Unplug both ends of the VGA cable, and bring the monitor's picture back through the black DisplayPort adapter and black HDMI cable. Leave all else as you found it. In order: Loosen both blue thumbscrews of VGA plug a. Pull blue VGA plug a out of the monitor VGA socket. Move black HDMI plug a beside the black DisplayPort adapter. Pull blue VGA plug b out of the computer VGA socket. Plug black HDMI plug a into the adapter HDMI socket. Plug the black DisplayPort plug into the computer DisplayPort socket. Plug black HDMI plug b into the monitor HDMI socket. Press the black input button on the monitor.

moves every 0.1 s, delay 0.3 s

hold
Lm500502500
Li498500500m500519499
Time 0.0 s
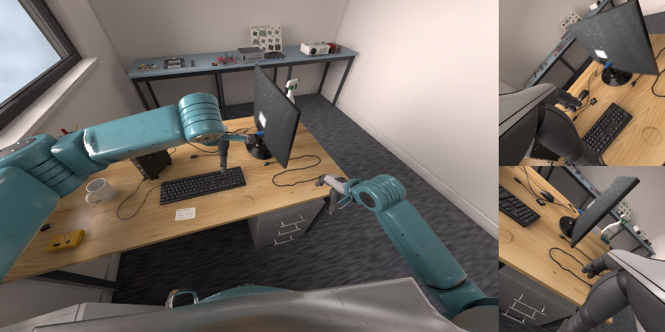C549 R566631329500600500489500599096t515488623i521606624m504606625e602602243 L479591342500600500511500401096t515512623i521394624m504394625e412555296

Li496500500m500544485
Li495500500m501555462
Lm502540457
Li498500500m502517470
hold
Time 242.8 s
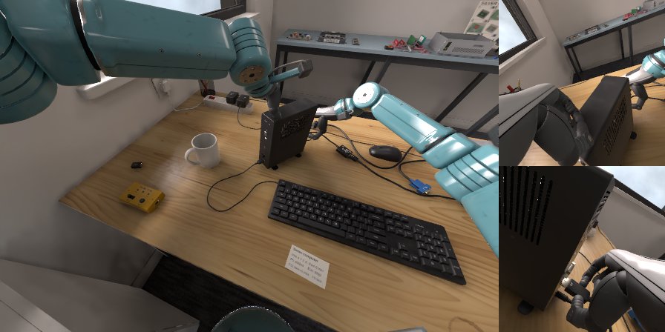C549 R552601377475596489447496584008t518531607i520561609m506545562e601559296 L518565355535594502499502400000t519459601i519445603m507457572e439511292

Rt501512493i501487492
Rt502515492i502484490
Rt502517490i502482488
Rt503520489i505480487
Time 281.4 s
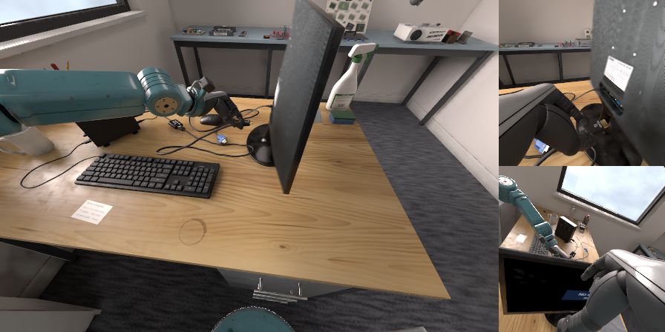C549 R548505341484597479420500560049t515503625i515591625m506544574e594512296 L492572357567574499496502400007t515470624i515440626m507455562e404525286

hold
hold
hold
hold
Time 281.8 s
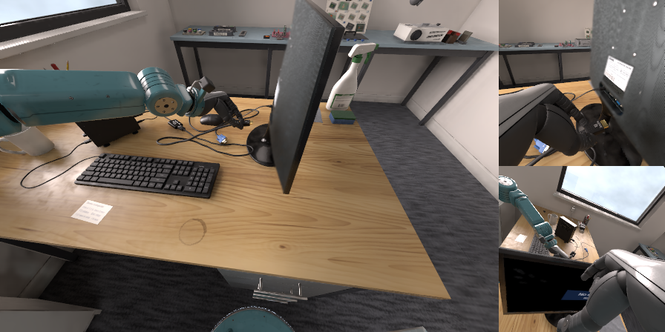C549 R548505341484597479420500560049t515503625i515591625m506544574e594512296 L492572357567574499496502400007t515469624i515440626m507455562e404525286

hold
hold
hold
hold
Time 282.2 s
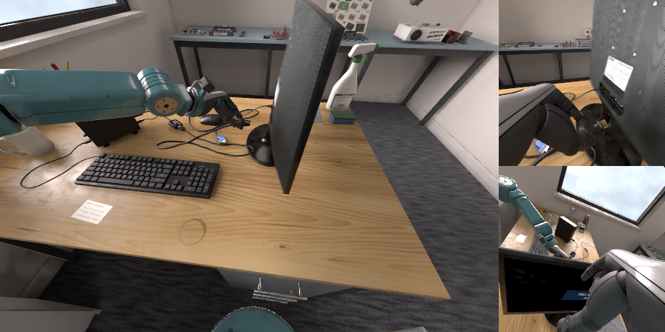C549 R548505341484597479420500560049t515503625i515591625m506544574e594512296 L492572357567574499496502400007t515469624i515440626m507455562e404525286

hold
R493499507 L503499509500501501500t502487496
R485498516 L507499520500502503500
R477497525500499500500 L510499532500502504500
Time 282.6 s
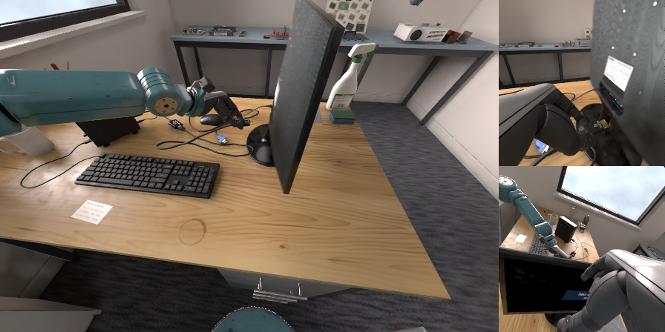C549 R548505341484597479420500560049t515503625i515591625m506544574e594512296 L492572357567574499496502400007t515469624i515440626m507455562e404525286

R472498529 L513498538501503504500
R471504528 L514497541501504505500t502486496i503515495
R475512526 L513498539501503505500t502483495i503517494
R482516521 L511499531501502504500t502480493i503520492
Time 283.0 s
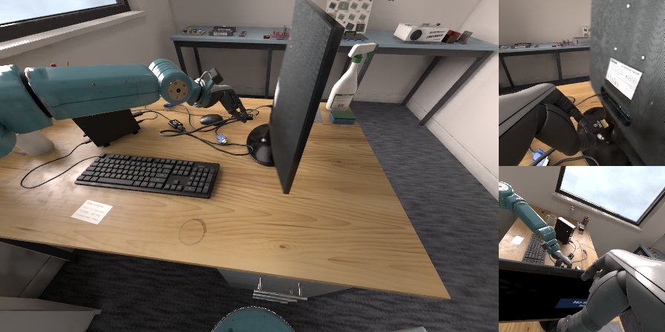C549 R539504350484596479419500559049t515503625i515591625m506544574e581507299 L495571369563577496492502400007t516469624i515440626m507455562e415530292

R488514513 L508499521501502503500t502478492i503522491
R494508506 L504499511t502480493i504521492
R498502502 Lt501488497i502513496
hold
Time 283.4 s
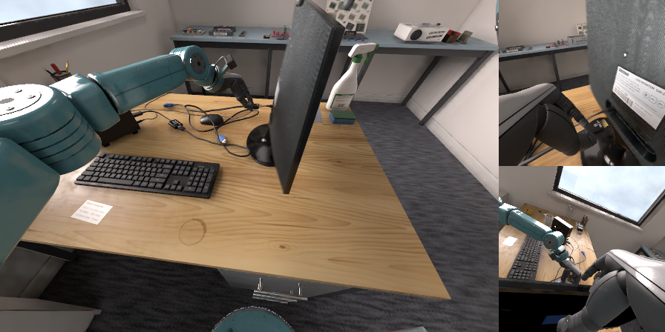C549 R531509359484596479419500559049t515503625i515591625m506544574e571506301 L500571382558581494488501401006t515469624i515440626m507455562e435536296

hold
Lt502487496
hold
hold
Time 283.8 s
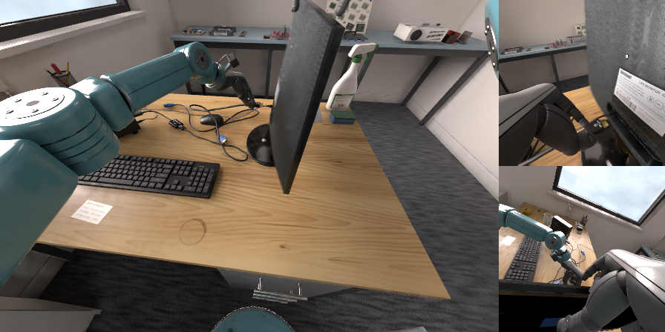C549 R530510359484597479419500559049t515503625i515591625m506544574e570506302 L500571383558581494488502401007t515469624i515440626m507455562e438536297

hold
R501500499
hold
R500500500
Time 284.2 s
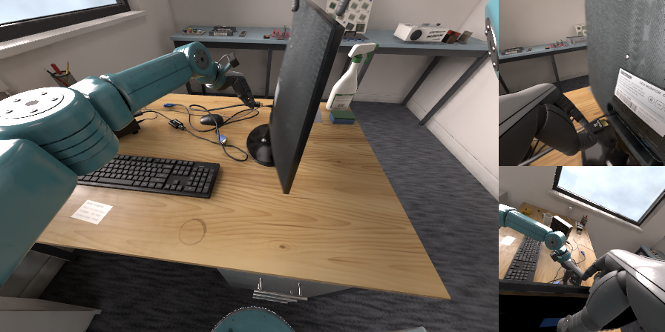C549 R530510359484597479419500559049t515503625i515591625m506544574e570506302 L500571383558581494488502401007t516469624i515439626m507455562e437536297

hold
R500502500 L504500499500500501500
R500507500500499499500 L511501498501500503500
R500510500 L517503497502500504500
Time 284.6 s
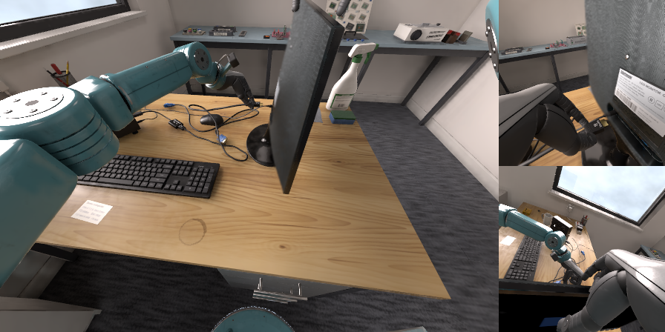C549 R531510359484597479419500559049t515503625i515591625m506544574e570506302 L500571383558581494488502401007t516469624i515439626m507455562e437536297

R499511500 L517505497501500503500
R499508500 L515508497501500502500
L512511497
L508510498
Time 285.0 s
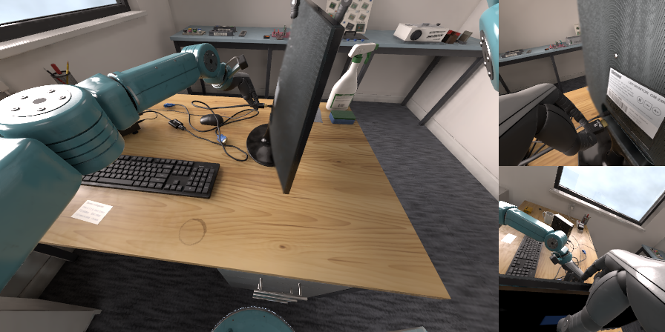C549 R530513359485597479419500559049t515503625i515591625m506544574e573510303 L506572382555584496488503401006t516469624i515439626m507455562e441535297

hold
hold
hold
hold
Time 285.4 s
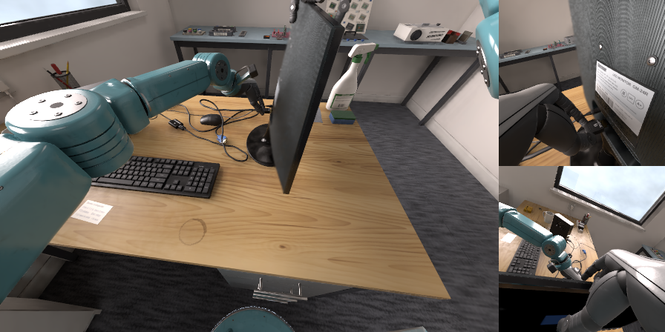C549 R530514359485597479419500559049t515503625i515591625m506544574e574511303 L509576382554584496488503401006t516469624i515439626m507455562e443537297

L500500500
hold
hold
hold
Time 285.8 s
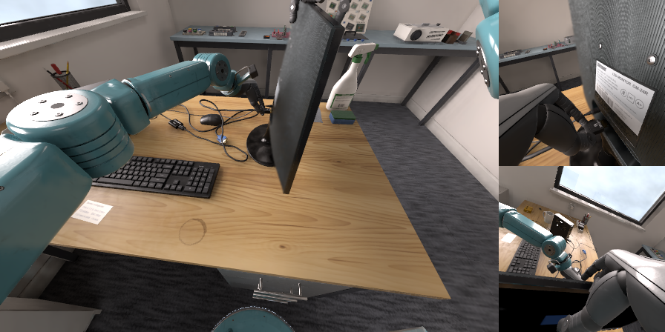C549 R530514359485597479419500558049t515503625i515591625m506544574e574511303 L509576382554584496488503401006t516469624i515439626m507455562e443537297

hold
Rm499500501
R500503500
R500506500
R500509500
R500511500
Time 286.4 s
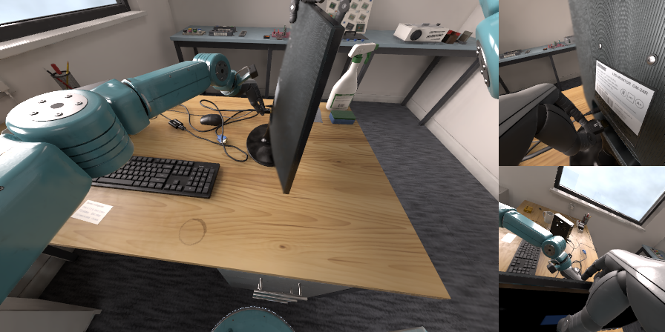C549 R530514359485597479419500559049t515503625i515591625m506544574e574511303 L509576382554584496488503401006t516469624i515439626m507455562e443537297

R500513500
R500514500m501499500
R500515500
hold
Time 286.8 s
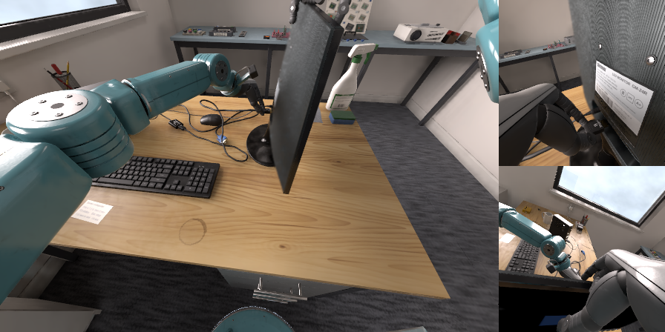C549 R530515360484597481419498559049t515503625i515591625m505544574e576513304 L509576382554584496488504401006t516469624i515439626m507455562e443537297

hold
R501516501 L505501502
L509501502
L508501501
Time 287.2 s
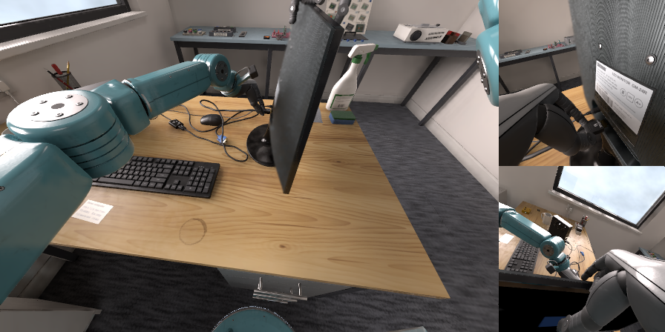C549 R530515360483597482419497559049t515503625i515591625m506544574e577513304 L509576382554584496488504401006t516469624i515439626m507455562e443537297

hold
hold
hold
hold
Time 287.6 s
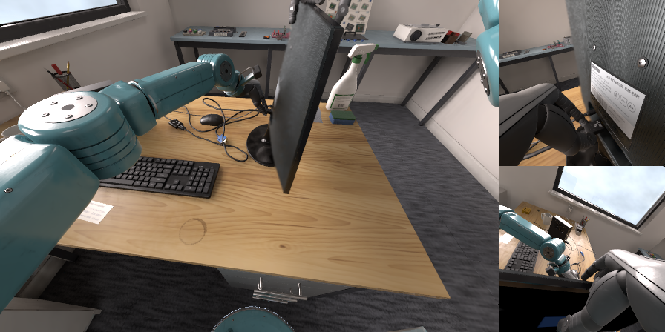C549 R530515360483597483419496558049t515503625i515591625m506544574e577513304 L512576382554584496488503401006t516469624i515439626m507455562e446537297

L501501502
hold
hold
L501501502
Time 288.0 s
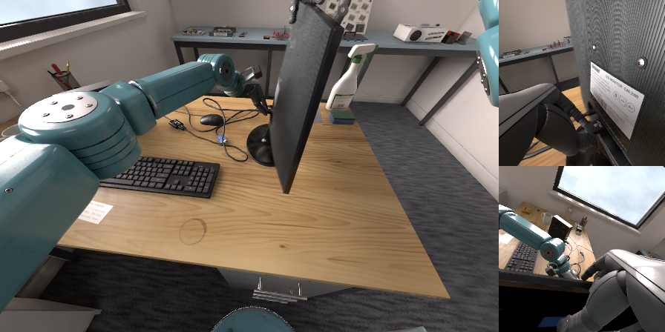C549 R530515360483597483419496558049t515503625i515591625m506544574e577513304 L512576382554584496488504401006t516469624i515439626m507455562e446537297

hold
Rm500498500
hold
hold
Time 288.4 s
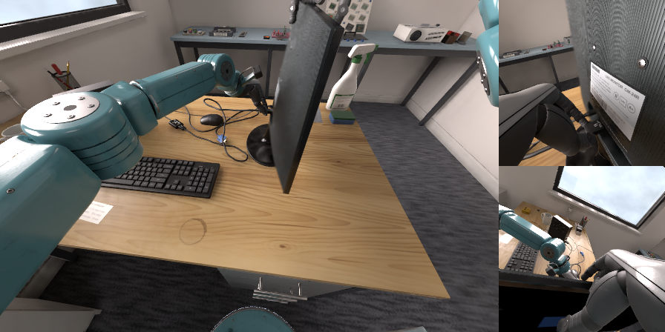C549 R530515360483597483419496558049t515503625i515591625m506544574e577513304 L512576382554584496487504401006t516469624i515439626m507455562e447537297

R501516500
L500502501
L501502501
Rm500499500 L502501501
L503500501
L502501501
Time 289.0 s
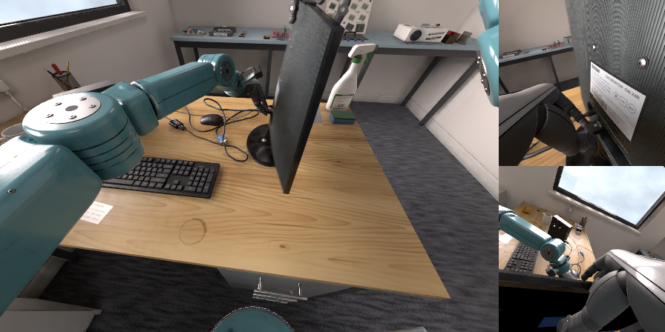C549 R530515360483597483419496559049t515503625i515591625m506543574e577513304 L512576382554584496488504401006t516469624i515439626m507455562e447538297

L502501501
hold
Lt502486496i503515495
Lt502483495i503518494
Lt503479493i504522491
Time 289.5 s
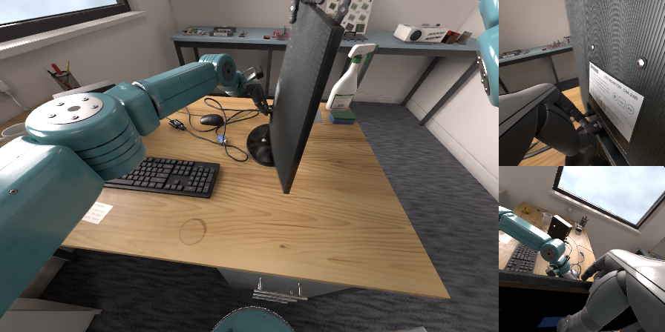C549 R530515360483597483419496559049t515503625i515591625m506543574e577513304 L512576382554584496488504401006t515469624i515439626m507455562e448538297

L501501500t503477492i504524490
L500501500t503475490i504527488
L500500500t504473489i505527487
hold
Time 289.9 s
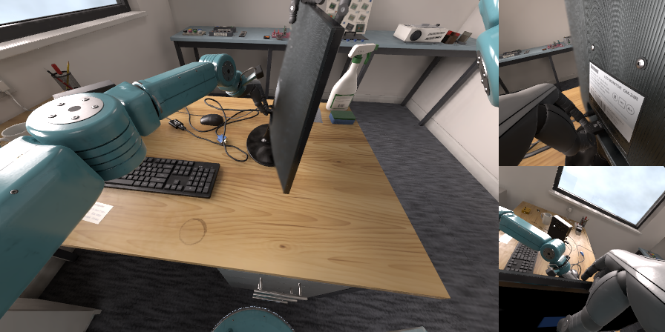C549 R530515360483597483419496559049t515503625i515591625m506543574e577513304 L512576382554584496488504401006t515469624i516440626m507455562e448538297

L501501501t503481494i502521492
Rm500499500 L502501501t503488497i502513496
hold
L503501501
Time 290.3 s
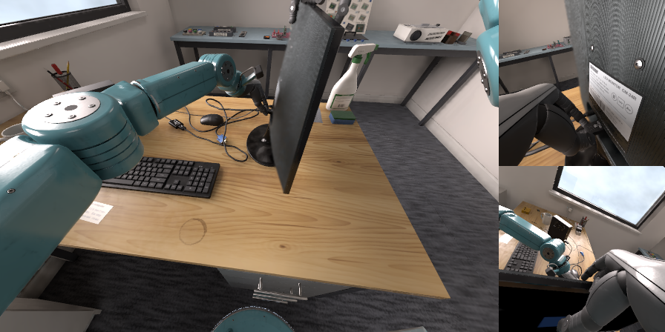C549 R530515360483597483419496559049t515503625i515591625m506543574e577513304 L512576382554584496488504401006t514468624i515440626m507455562e447537297

Lt504484495i503516494
Lt504482494i503519493
L502501500t505479493i504521492
Lt505476491i505523490
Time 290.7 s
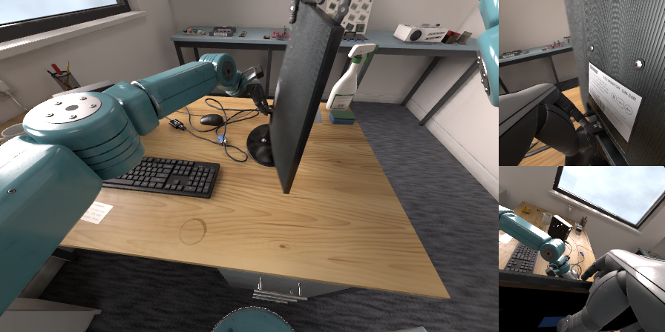C549 R530515360483597483419497559049t515503625i515591625m506543574e577513304 L513576382554584496488504401007t514469624i515439626m507455562e448537297

Lt505474490i505526489
Lt505473489i505527488
hold
hold
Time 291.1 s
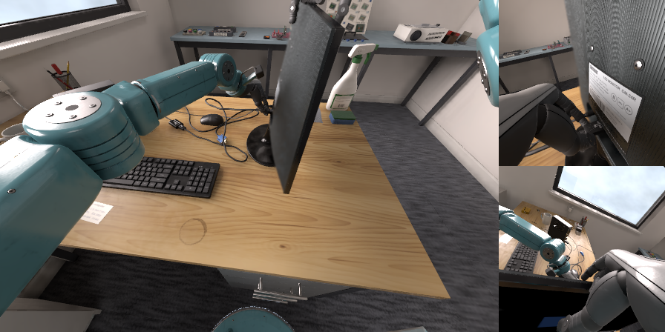C549 R530515360483597483419496559049t515503625i515591625m506543574e577513304 L513576382554584496488504401006t515469624i515440626m507455562e447537297

hold
hold
hold
L501501500499500499500
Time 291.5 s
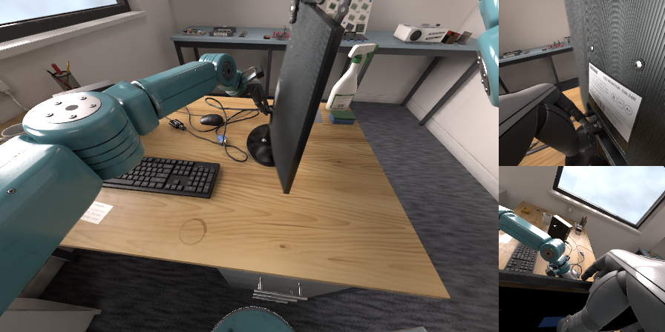C549 R530515360483597483419496559049t515503625i515591625m506543574e577513304 L512576382554584496488504401005t515468624i516440626m507455562e447537297

L500501500499499498500
L500502501499499497500
L499502501500499497500t504481493i502521491e494498501
L500501501500499498500t504488497i501514496
Lt503487496i502514495
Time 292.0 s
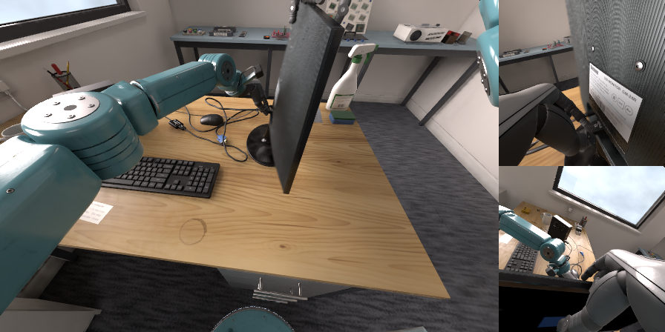C549 R530515360483597483419496559049t515503625i515591625m506543574e577513304 L512576382555583496489503401005t515468624i517440626m507455562e446538297

Lt502488497i502513496
hold
R501517500 Lt502487496
L500501501
